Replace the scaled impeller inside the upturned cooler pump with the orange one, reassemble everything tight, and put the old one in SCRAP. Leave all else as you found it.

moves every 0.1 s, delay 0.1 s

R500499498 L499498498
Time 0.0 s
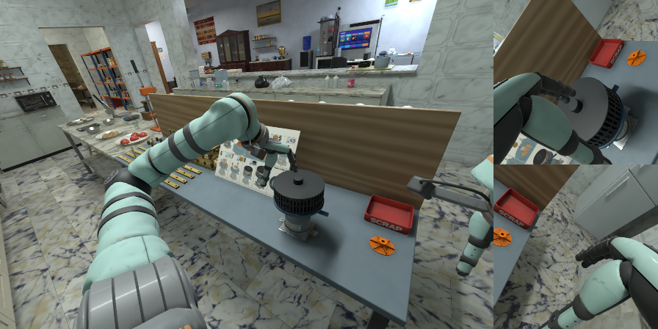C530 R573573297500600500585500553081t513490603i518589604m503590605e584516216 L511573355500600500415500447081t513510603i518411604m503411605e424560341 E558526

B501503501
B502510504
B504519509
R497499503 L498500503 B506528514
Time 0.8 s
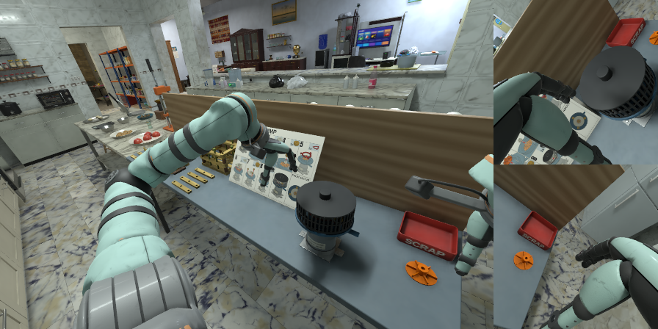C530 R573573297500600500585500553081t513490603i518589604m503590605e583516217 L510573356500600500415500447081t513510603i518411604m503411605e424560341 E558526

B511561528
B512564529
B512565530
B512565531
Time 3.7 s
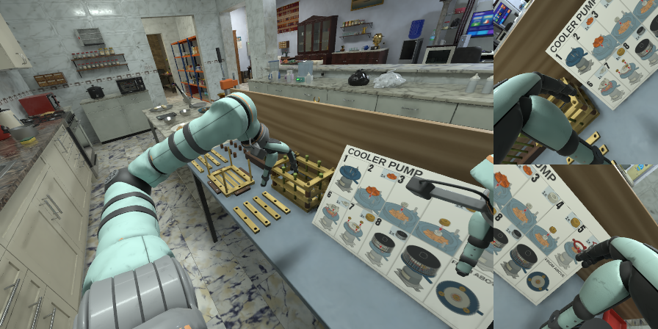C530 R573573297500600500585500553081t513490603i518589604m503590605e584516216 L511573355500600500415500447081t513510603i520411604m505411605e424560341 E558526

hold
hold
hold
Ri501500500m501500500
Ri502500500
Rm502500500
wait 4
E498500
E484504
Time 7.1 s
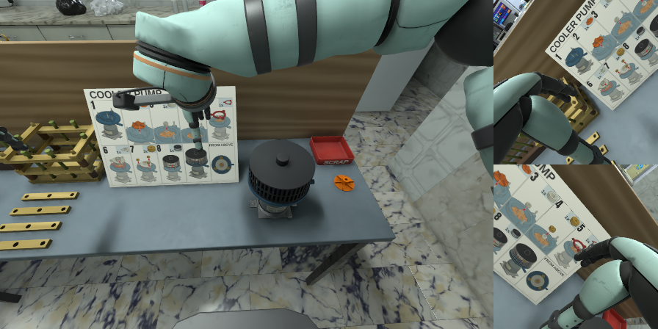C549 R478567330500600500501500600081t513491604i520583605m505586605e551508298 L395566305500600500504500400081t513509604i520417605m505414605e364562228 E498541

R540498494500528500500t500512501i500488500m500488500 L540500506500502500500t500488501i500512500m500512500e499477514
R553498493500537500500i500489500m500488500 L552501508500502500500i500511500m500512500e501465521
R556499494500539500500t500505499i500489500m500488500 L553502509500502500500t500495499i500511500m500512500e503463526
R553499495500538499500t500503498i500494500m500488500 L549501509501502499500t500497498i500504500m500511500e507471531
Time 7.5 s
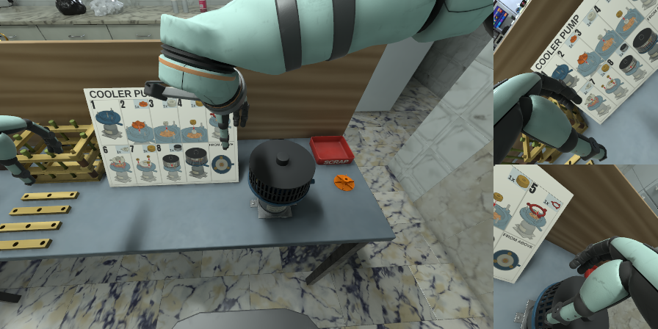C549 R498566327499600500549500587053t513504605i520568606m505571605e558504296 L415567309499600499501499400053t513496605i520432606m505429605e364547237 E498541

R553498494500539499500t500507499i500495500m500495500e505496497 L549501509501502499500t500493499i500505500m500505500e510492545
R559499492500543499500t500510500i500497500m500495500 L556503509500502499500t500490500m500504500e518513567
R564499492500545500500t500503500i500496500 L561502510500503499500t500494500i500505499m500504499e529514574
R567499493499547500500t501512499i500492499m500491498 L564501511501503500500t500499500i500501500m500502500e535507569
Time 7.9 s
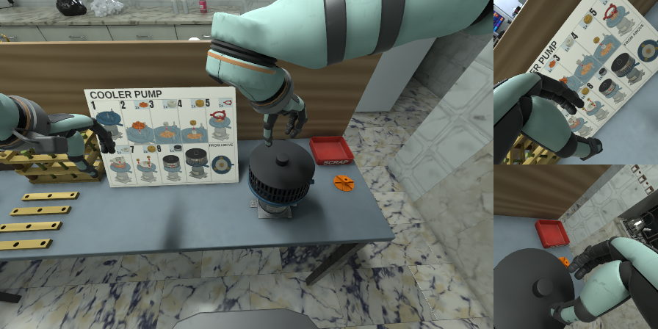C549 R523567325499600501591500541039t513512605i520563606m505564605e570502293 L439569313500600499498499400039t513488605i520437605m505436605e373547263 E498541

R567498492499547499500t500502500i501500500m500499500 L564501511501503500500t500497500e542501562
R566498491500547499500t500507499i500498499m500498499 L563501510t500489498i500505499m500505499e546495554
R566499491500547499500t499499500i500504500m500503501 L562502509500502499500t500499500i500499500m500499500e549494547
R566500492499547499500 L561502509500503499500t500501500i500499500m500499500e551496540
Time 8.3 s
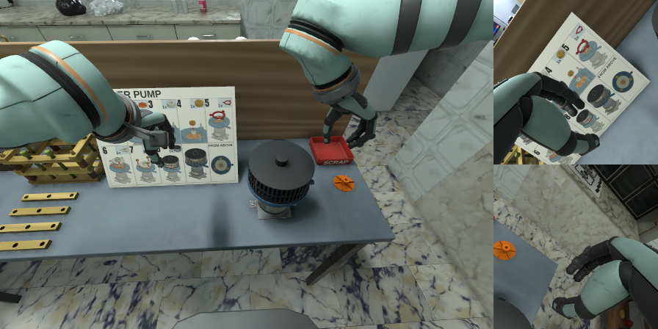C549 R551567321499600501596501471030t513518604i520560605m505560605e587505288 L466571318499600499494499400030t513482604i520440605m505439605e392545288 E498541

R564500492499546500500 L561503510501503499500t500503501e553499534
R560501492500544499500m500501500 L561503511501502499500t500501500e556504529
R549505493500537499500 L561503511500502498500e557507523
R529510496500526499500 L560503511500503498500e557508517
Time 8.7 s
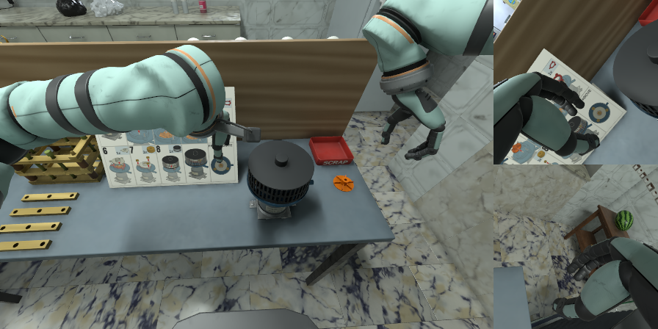C549 R576568319499600500558501419034t512516604i520563605m505562605e603510279 L493573323499600500491500400035t513485604i520437605m505437605e417544301 E498541

R512511498500515499500 L557503510e555509512
R502505498 L554504510500502498500e553511507
R499499498500501500500 L543507508500502499500e542513502
L525511504501502499500
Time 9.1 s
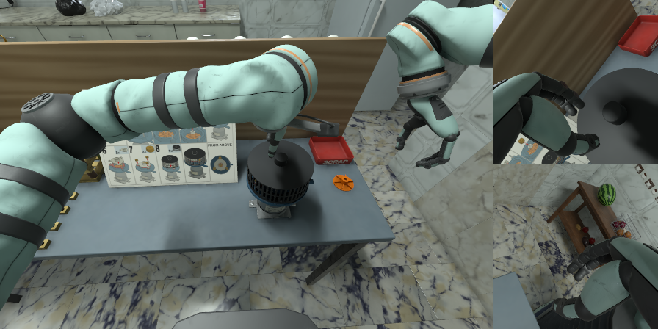C549 R580572318500600500547500412034t512516604i520563605m505562605e605513278 L518577328498600500487499401035t513485604i520437605m505437605e440547304 E498541

L509511501501501498500
R498499499 L501505500
hold
hold
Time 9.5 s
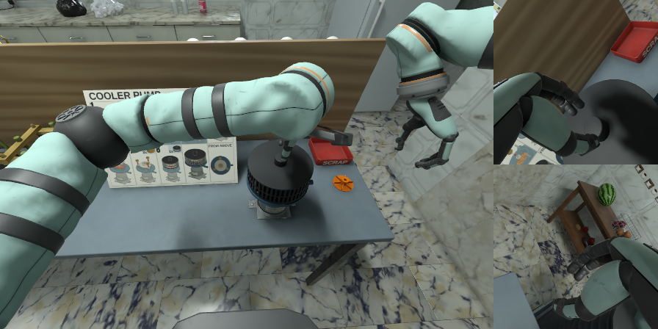C549 R580572318500600500547500412034t512516604i520563605m505562605e605513279 L519579328500600500486500401035t513485604i520437605m505437605e443550304 E498541

L499499499
hold
hold
R498497498 L498497498
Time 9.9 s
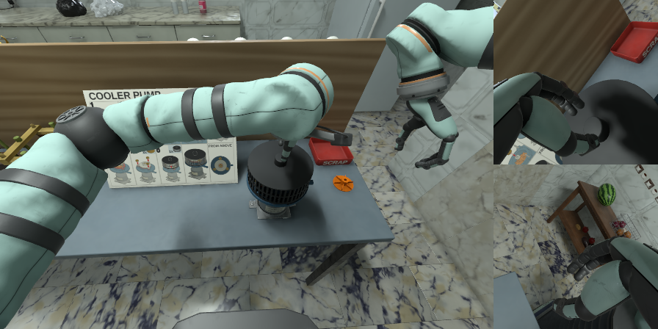C549 R580572318500600500547500412034t512516604i520563605m505562605e605514279 L519579328500600500487500401035t513485604i520437605m505437605e442550304 E498541

R497496498 L497497498
R498497498
hold
hold
L499505499
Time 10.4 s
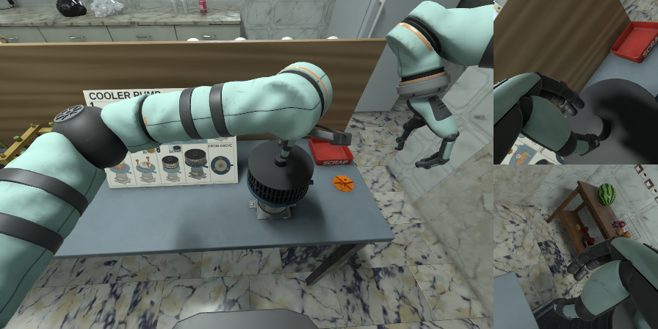C549 R580571318500600500547500412034t512516604i520563605m505562605e605513279 L519579328500600500487500401035t513485604i520437605m505437605e442550304 E498541

L498512499
L498513499
L499510499t500497500i500503500m500502500
L499508499t500495500i500505500m500505500
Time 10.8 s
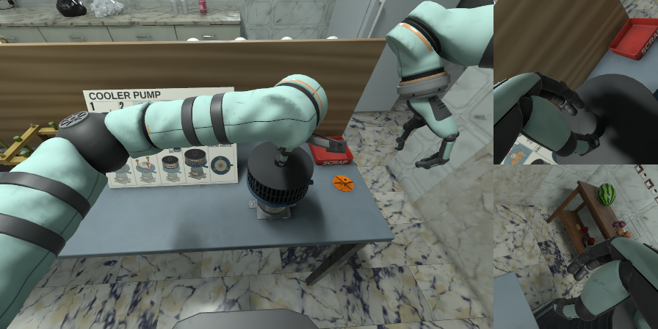C549 R580571318500600500547500412034t512516604i520563605m505562605e605513279 L519585328500600500486500401035t513484604i520437605m505437605e442554304 E498541

L499507499
L499504498t500496500i500505500m500505500
Lt500499500i500505500m500505500
Li500501500m500500501
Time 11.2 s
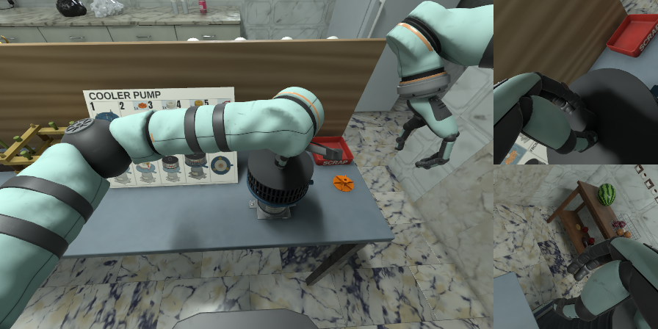C549 R580571318500600500547500412034t512516604i520563605m505562605e605513279 L519587328500600500487500401026t513480604i520442606m505442605e441556304 E498541

Lt501483495i499508497m500507497
Lt504466486i498516494m499515493
Lt506457476i497523491m499522489
L499498499
Lt506458476i497524491m499522489
hold
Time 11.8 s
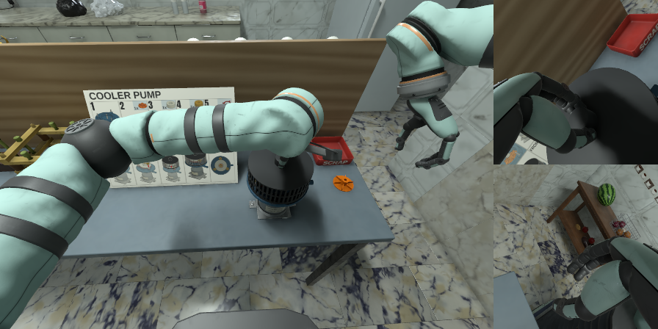C549 R580571318500600500547500412034t512516604i520563605m505562605e605513279 L519587328500600500487500401021t513477604i520443605m505443605e442556304 E498541

Li497524490
hold
hold
L499495499
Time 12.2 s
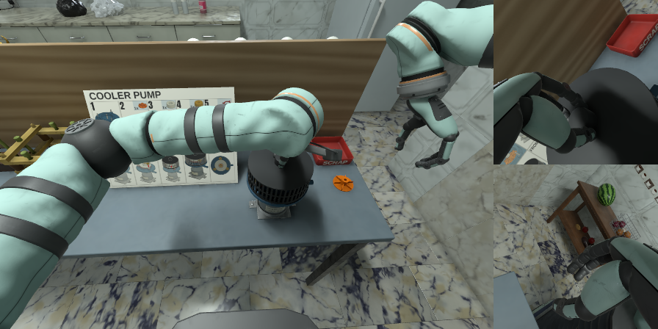C549 R580571318500600500547500412034t512516604i520563605m505562605e605513279 L519587328500600500486500401019t513477604i522444605m499448604e442556304 E498541

L499491499
L499488499
L499486499t504460478m505516491
L499482498t503464481i495522491m505515492
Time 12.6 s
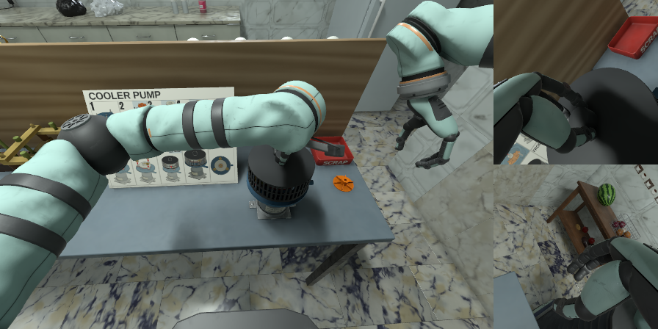C549 R580571318500600500547500412034t512516604i520563605m505562605e605513279 L519584328500600500487500401018t513477604i522444605m499448604e441553304 E498541

L498474498t502466483i495520492m505514493
L494466499t502468485m505513493e499482501
L486462498t502468486i497520493m504514494
L465474496t502469486
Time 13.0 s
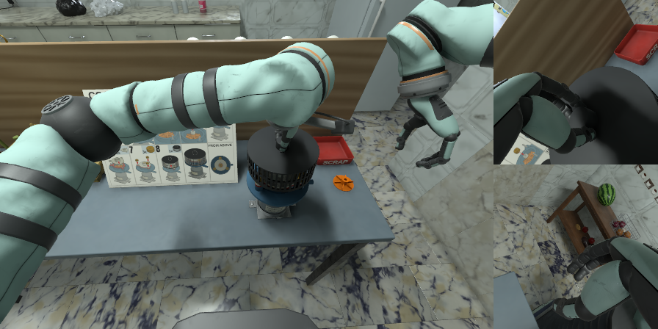C549 R580571318500600500547500412034t512516604i520563605m505562605e605513278 L516570328500600500487500401021t513477604i520443605m504445605e439543304 E498541

L445489494
L435499493i497520493m500514493e440509491
L433503493t502470487e440515485
L435508493e441518479
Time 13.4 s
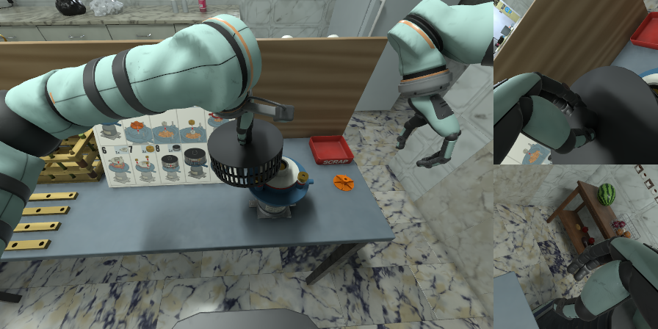C549 R580571318500600500547500412034t512516604i520563605m505562605e606513278 L487569326501600501486501401021t512477604i520443606m504444605e415545300 E498541

L437512493499500501500m501515493e444521474
L439518493t503468486i497520492m501516493e445527468
L440523494e449530462
L441527494t504467485i497521492m501516492e454531456
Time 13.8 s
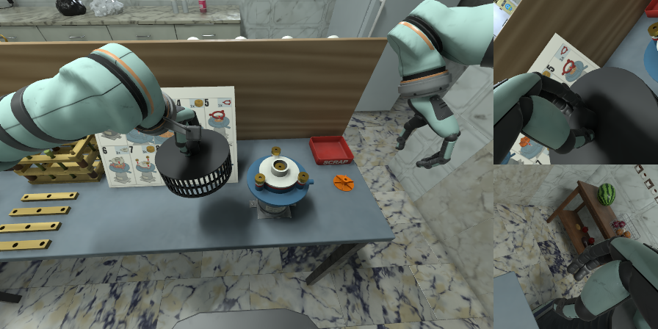C549 R580571318499600500547500412034t512516604i520563605m505562605e606513278 L463576324501600500486501401021t511477604i521444605m504444605e390556286 E498541

L442531493e457531449
L443532493e463527445
L444533494
L445532494t507469486i494519492m499516493
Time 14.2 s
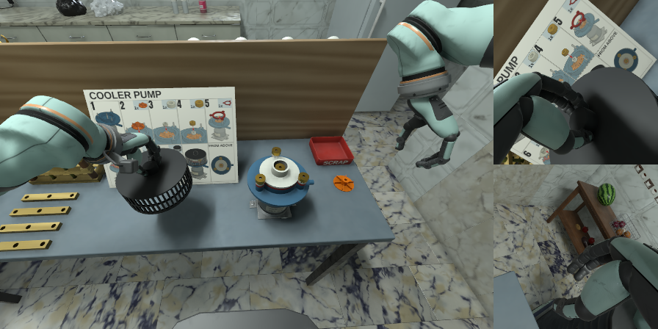C549 R580571318500600500547500412034t512516604i520563605m505562605e606513279 L438591322501600500486500401020t509477604i523445605m506444605e373568262 E498541

L446532494e480512445
L448532494t509470487i495518493e487512450
L453531495t508468486e493511458
L469526496t508466484i497521492m501517492
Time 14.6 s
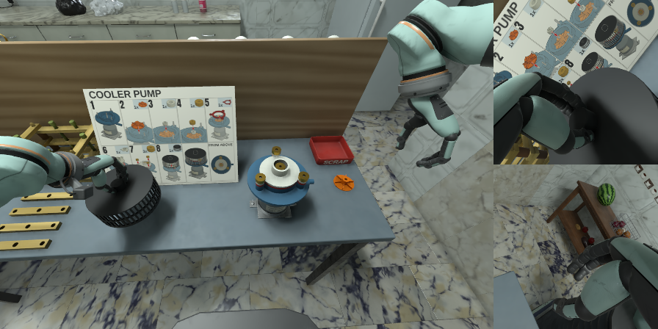C549 R580571318500600500547500412034t512516604i520563605m505562605e606513279 L416605320501600500486500401021t512477604i520444605m504444605e366572239 E498541

L486521497i497521491
L497511498
L501502499t505466484m499516493
hold
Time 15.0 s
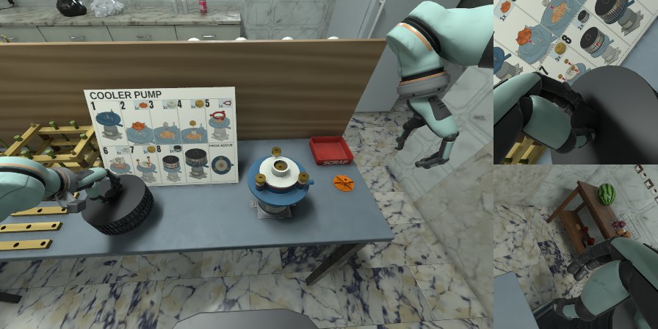C549 R580571318500600500547500412034t512516604i520563605m505562605e606513279 L412611320500600500486500401021t513478604i522444605m506444605e367575235 E498541

hold
Lt505467485m500515493
hold
L501498499
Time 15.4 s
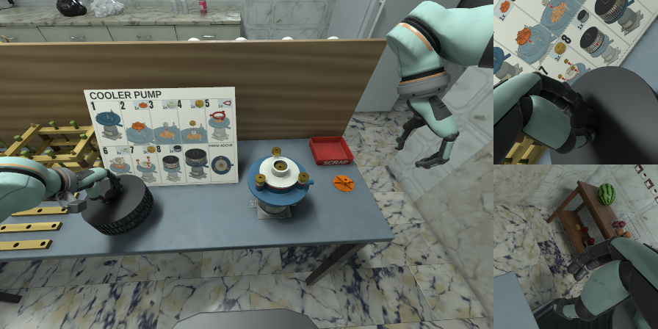C549 R580571318500600500547500412034t512516604i520563605m505562605e606513279 L412611320500600500486500401021t512478604i522444605m505445605e367575236 E498541

L502498499
Lt506468486
hold
hold
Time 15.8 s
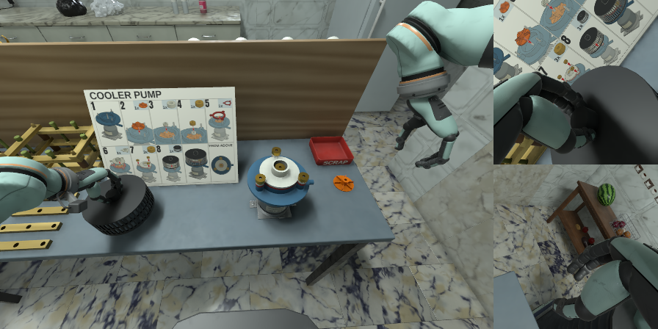C549 R580571318500600500547500412034t512516604i520563605m505562605e606513279 L412611320500600500487500401021t513478604i522444605m505445605e367576236 E498541

R492501502500510500500 L500504499m499514494
R481503506500523500500 L500511499t505469486
R471505511500535500500 L501515499
R463507515500545500500 L501515499
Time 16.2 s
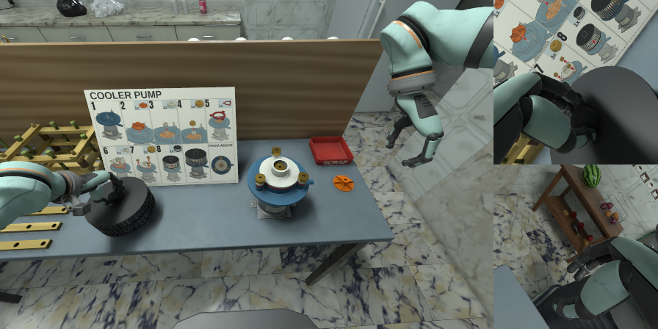C549 R572573322500600500517500401034t512516604i520563605m505562605e604519285 L412616320500600500486500401021t514478604i522444605m504445605e368579235 E498541

R460508516500550501500 L500512499
R459508515500551501500 L500508499t503476491i496516494m500510495
R459508514501552501500 L501503498t501491498i498505499m500504499
R459507515501552501500e505525502 L501500498t500501500i500499500m500499500
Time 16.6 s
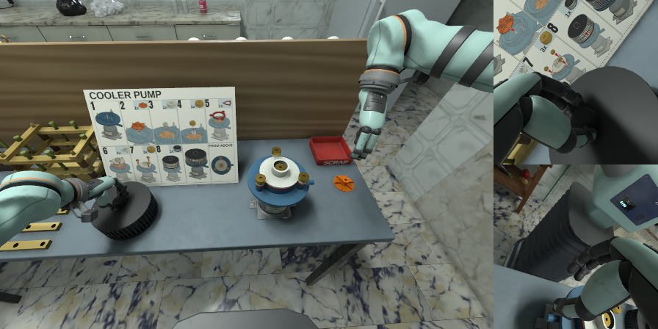C549 R551578330501600500435501424034t512516604i520563605m505562605e605535290 L412620319500600500486500401022t514479604i522443605m504445605e369581234 E498541

R458507516500552501500e505519499 Lt500501500i500499500m500498500
R457507516501552501500 Lt500501500i500499500m500497500
R457507516501552501500 Lt500502500i500498500m500497500
R458508516501552502500 Lt500505499i500495499m500494500
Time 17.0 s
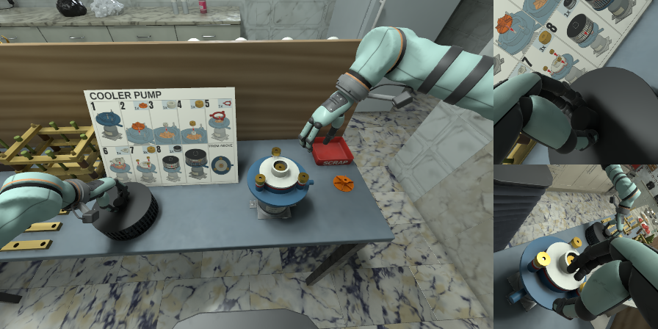C549 R535581337502600499402502483034t512516604i520563605m505562605e606541290 L412621319500600500486500401027t514481604i522441605m504442605e369582234 E498541

R459508515501551502500 Lt499506500i499493500m501494501
R462508514502547501500 Lt499504500i498496500m501496500
R475508508502533501500 Lt499501500m501498500
R489507503502519502500 Li499501500
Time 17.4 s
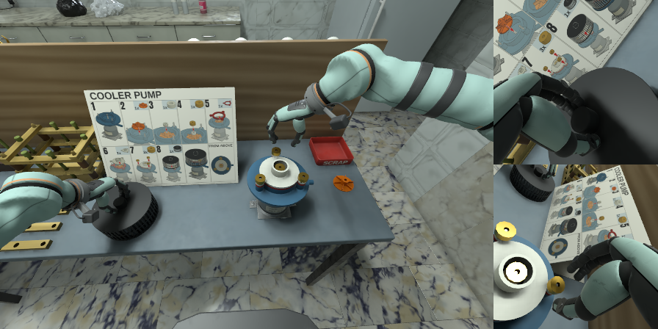C549 R520586343501600499412501547034t512516604i520563605m505562605e602542293 L412621319500600500486500401037t513486604i521436605m505437605e369582234 E498541

R493508499502510500500e496524505
R497506499501508500500e495555505 L501498499
R502503501500506501500e497545501
hold
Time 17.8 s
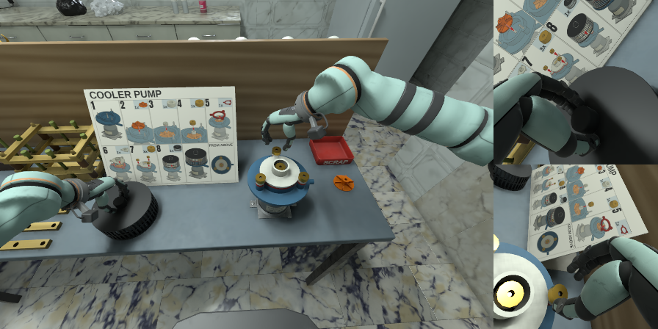C549 R518588343500600500419500559034t512516604i520563605m505562605e601556294 L412620319500600500486500401036t513485604i520437605m505437605e369581234 E498541

hold
hold
hold
hold
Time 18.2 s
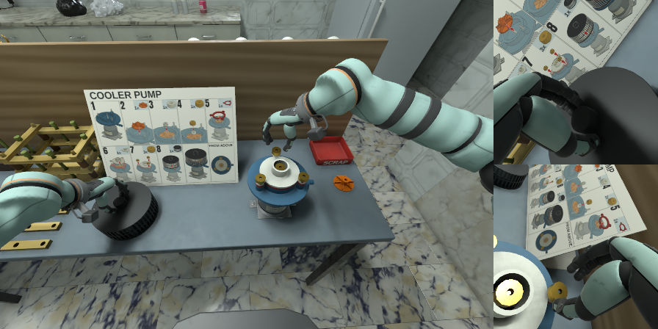C549 R518589343500600500419500559034t512516604i520563605m505562605e601557295 L412620319500600500486500401036t513485604i520437605m505437605e369582234 E498541

R502499500
hold
hold
R501505499 L501491499
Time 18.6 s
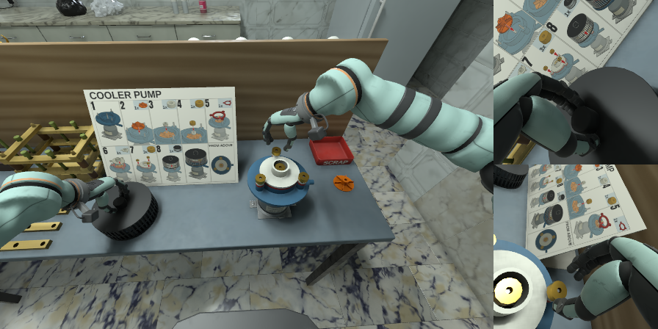C549 R519589343500600500419500558034t512516604i520563605m505562605e601557294 L412620319500600500486500401036t513485604i520437605m505437605e369582234 E498541

R501510500 L500484499
R501510500 L500483499
R501507500t500503500i500498500m500497500 L501485499
R501506499t500508500i500492500m500492500 L501489499
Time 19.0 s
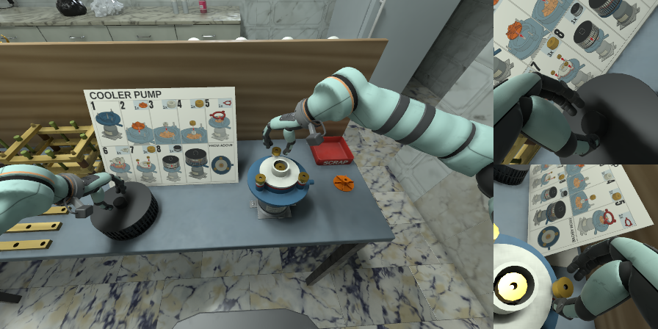C549 R519593344500600500419500558034t512516604i520563605m505562605e601559294 L412614319500600500486500401036t513485604i520437605m505437605e367577235 E498541

R500505498t500507500i500493500m500494500
Rt501512497i500495499m500495498
R501499499t500501500i500499500m500498500
Rt500498500i500496500m500496500
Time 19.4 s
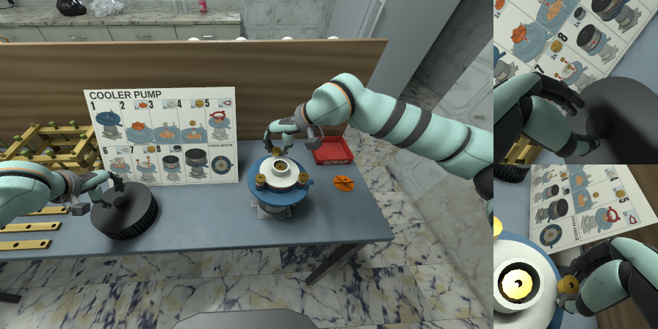C549 R519595344500600500419500558020t513523604i520556605m505556604e601560294 L412613319500600500486500401036t513485604i520437605m505437605e367576235 E498541

Rt501506499i500497500m500497500
Rt503524491i498489496m499489495
Rt505539480i497482492m499483490
Rt506540476i497480491m499481489
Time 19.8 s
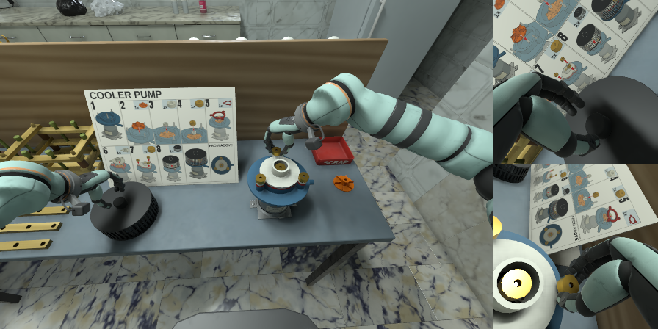C549 R519595344500600500419500558016t512525603i519554605m505553604e601560294 L412613319500600500486500401036t513485604i520437605m505437605e367576235 E498541

Rt507540477i497478491m499480490
hold
hold
R499498499500489500500t506537479i493481492m500483492
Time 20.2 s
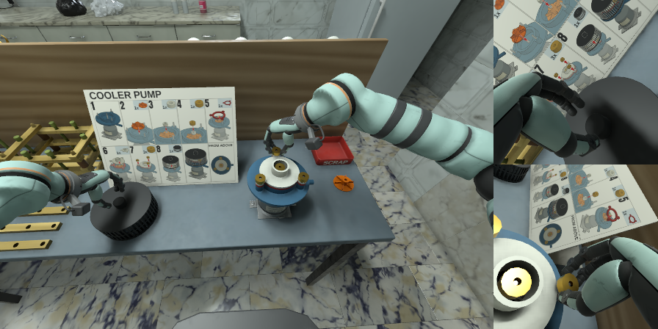C549 R519595343500600500419500558013t512526604i525550604m504552604e601560294 L412613319500600500486500401036t513485604i520437605m505437605e367576235 E498541

R500498499500476500500t505532483i493487494m500486493
R500499500500462500500t504526488i494490496m501489495
R500499500500451500500t503523490m502490495 L500499500
R500499499500446500500t501522491
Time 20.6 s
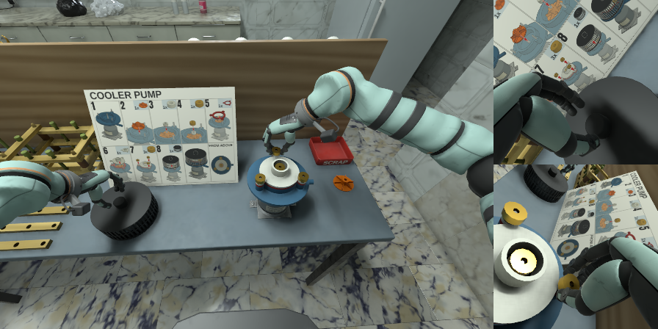C549 R519595344500600500400500498014t515527603i521554605m504553604e596559297 L412613320500600500486500401036t513485604i520437605m505437605e367577235 E498541

R499499499500445500500t500522491
R499499498501446500500t500523490i497485495m501489495
R500499498501446500500t500527488i497484494m501488495
R500499498500445499500t500530485i497483493m501486493
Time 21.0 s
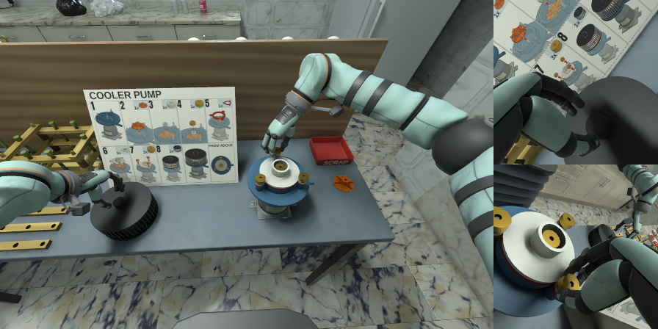C549 R519595344500600500427500431015t515526604i521554605m504553604e579551305 L412613319500600500487500401036t513485604i520437605m505437605e367576235 E498541

R500499498500446499500t501531484i497482493
R500499497500446499500
R501498497501445499500i495483493
R502498498501446500500t501531485i495485494m499486494
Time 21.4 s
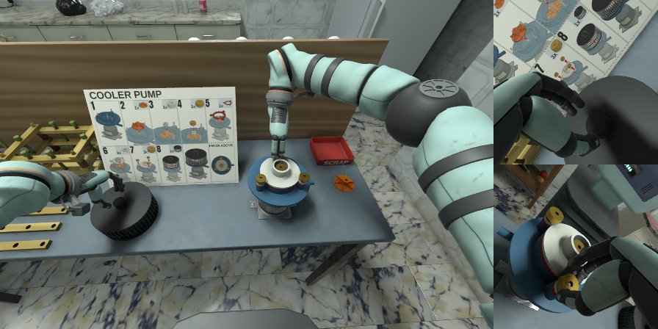C549 R519595344499600500512500401015t514526604i522553605m506553604e557540308 L412614319500600500487500401036t513485604i520437605m505437605e367576235 E498541

R502498498501446499500t501530486m499487494
R502498498501445499500t500529487i496485494
R502499498501445499500t500522491i497489496m499490496
R502499498501446499500t500508498i498496499m500497499
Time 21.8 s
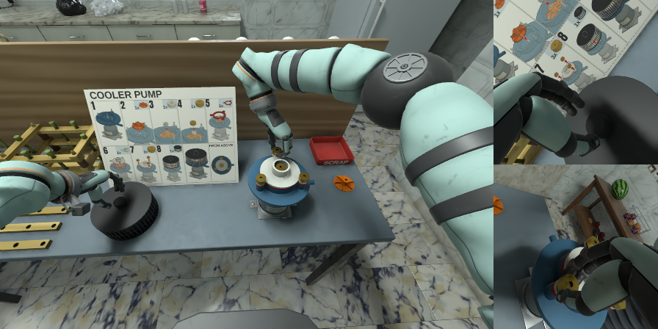C549 R519595344499600500575501434015t513526604i522553605m505553604e548531306 L413613319500600500486500401036t513485604i520437605m505437605e368576235 E498541

R502498498500446499500t501500500i500499500m500499500
R502498499500446500500t500501500i500499500e514482496
R502499499500446500500i500499500
R502499500500447500500t498507499i497498500
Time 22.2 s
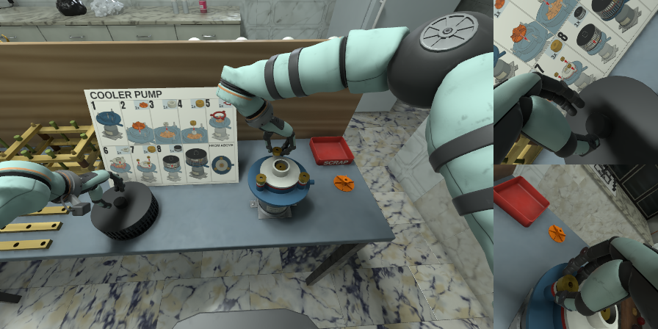C549 R519595344500600500599500512018t515523604i522554605m505554605e553522305 L413613319500600500486500401036t513485604i520437605m505437605e368576235 E498541

R501498500500447500500t499515496i497495499m500495498e531488495
R501499499500447501500t501523492i497491497m500491496
R502499499500447501500t501523492i498490497m500490496
R502498500500447500500t501520493m500491496
